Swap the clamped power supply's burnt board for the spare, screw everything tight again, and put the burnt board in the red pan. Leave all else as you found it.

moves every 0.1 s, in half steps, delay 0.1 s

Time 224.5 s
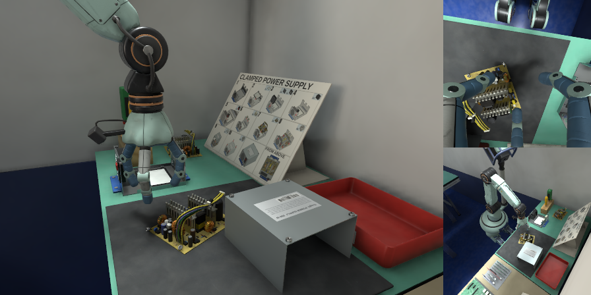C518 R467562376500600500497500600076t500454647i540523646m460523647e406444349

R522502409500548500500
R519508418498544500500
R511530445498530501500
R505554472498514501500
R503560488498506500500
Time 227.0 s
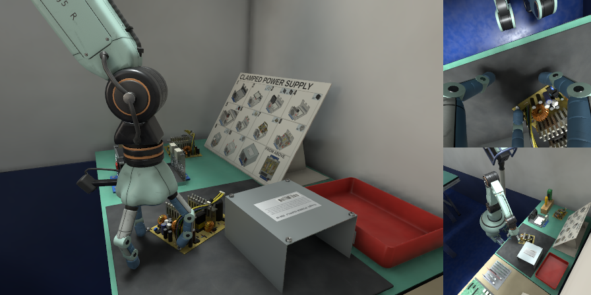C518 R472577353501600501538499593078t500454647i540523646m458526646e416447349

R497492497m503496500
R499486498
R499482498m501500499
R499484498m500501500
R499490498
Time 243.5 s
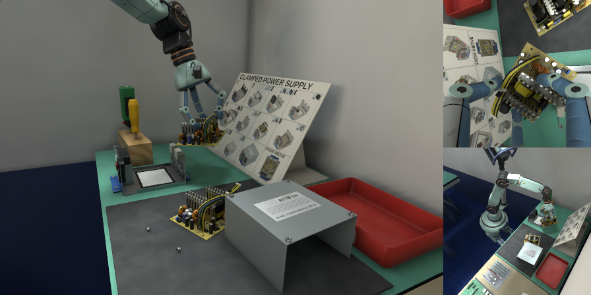C518 R492541431537593492410537521061t500468646i536521646m464521646e420454370

R537496406498528500500
R537496404498528500500
R537496404500528500500
R537496404500528500500
R539494406498528500500
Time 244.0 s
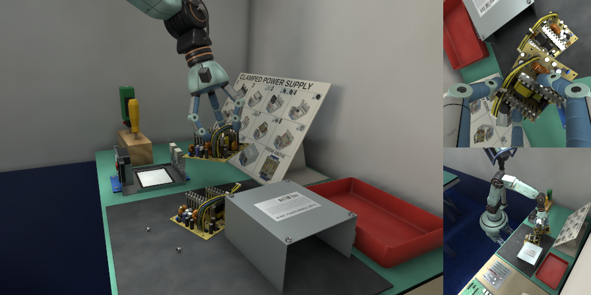C518 R502541404533593483418537544061t500468645i536522646m464521646e420451362

R539496404498528500500t500508498i477493493m523493493
R539496404500528500500
R538496402500528500500
R537496404498528500500t500507498
R539496406498528500500
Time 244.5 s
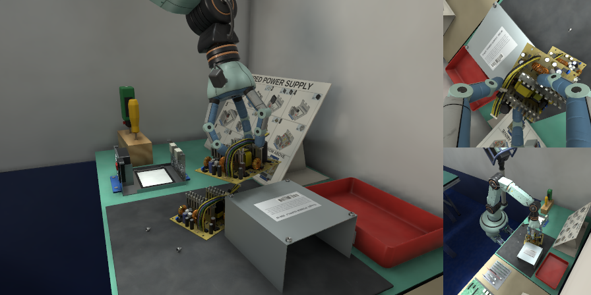C518 R513541377527593475433536564061t500469646i536522646m464522646e423451357

R538496408498528500500m524493493
R535498414498524500500
R526506434498518500500
R515522462500512500500t500506498m523493493
R506524485i477493493
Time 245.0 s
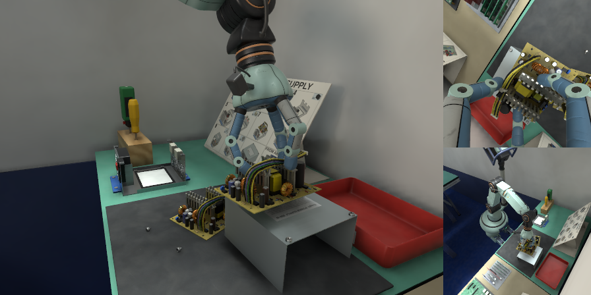C518 R522541354520593469449537578061t500469646i536522646m464522646e430454354

R501510496
R500500500i476493493
Rm524493493
hold
R499500498504500501500
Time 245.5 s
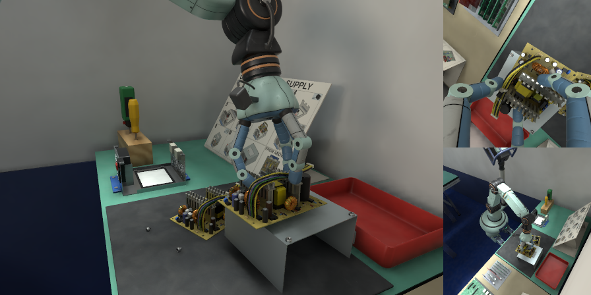C518 R523545352519593468451537579061t500469646i536523646m464522646e432455354

R500506492511502507500t500505499
R502510490513502507500
R501514496507500504500
R498512500
R498508501
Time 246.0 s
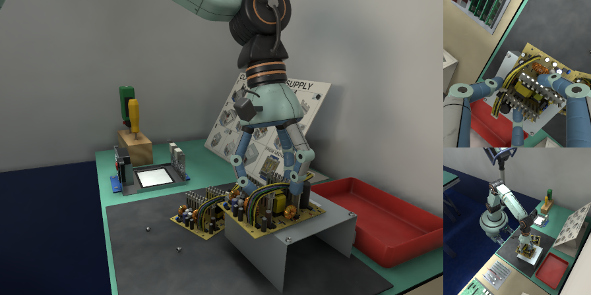C518 R523548350515595474450530582061t500468646i536523646m464522646e434456353

R500504500
Ri476494493
Rt500504499m524494493
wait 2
R500502500t500502500i488497498m512497498
Rt500501500i500500501m500500501
Rt500498500i502501500m498501500
Rt500496500i503502500m497502500
Rt500487500i506504500m494504500
Rt500487500i507504500m494504500
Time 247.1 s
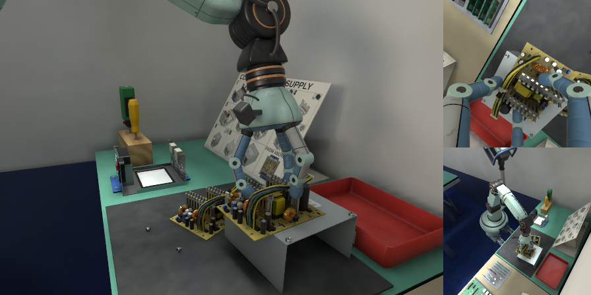C518 R523549350515596475450530582067t500465646i539523646m461523647e434457353

R500502500t500491500i507504500m497501500
Ri506503500m502498500
Rm503497500
Ri503500500m504497500
hold
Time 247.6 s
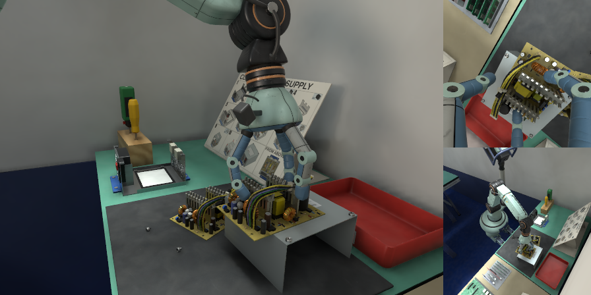C518 R523549350515596475450530582081t500455646i546527646m460523647e434457353

Ri501499500m501500499
Rm499500500
R500492500i499499500
R500476500m499500500
R500458500i496498500
R500442500i493497500
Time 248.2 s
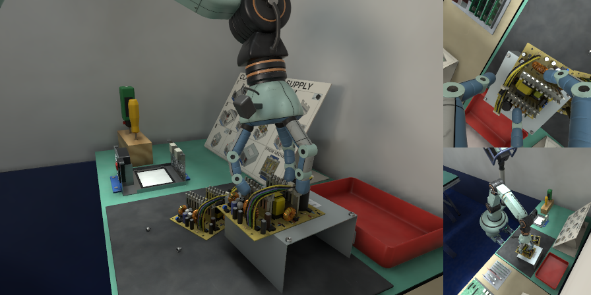C518 R523546350515595475450530582080t500455646i546526646m460523647e434456353

R500442500
R500454500
R500472500
R500488500
R500498500
